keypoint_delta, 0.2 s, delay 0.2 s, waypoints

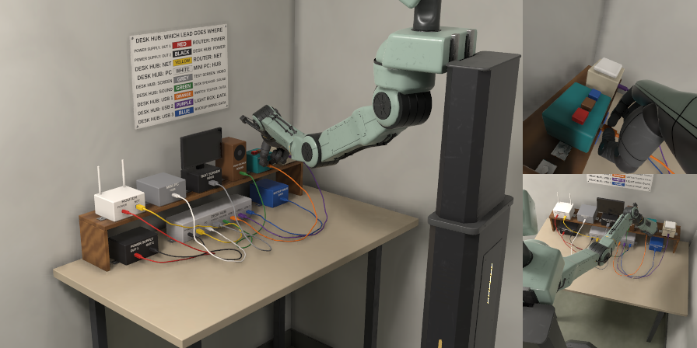R 27 804 2495, -24 95 19, 67 2 74, 0, tips 24 43 129, 24 69 131, 8 54 76, -14 52 67. Base. Camera 1760, 0 32 95, 100 0 0

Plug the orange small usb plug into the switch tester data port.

R505506493497501498503501505t500497500i500502500m500499501r500499501 B501500500
